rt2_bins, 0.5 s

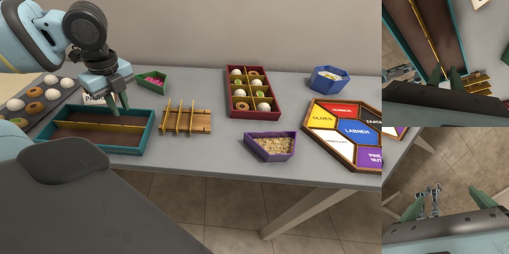R 396 -345 274, 0 0 -100, 0 -100 0, 110. L 374 417 86, 0 0 -100, 100 -8 0, 22. Base. Camera 193 46 406, 55 39 -74, 58 -81 0

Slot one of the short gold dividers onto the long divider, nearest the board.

0 128 128 128 128 128 128 0 168 86 127 128 128 11 205 128 128 128
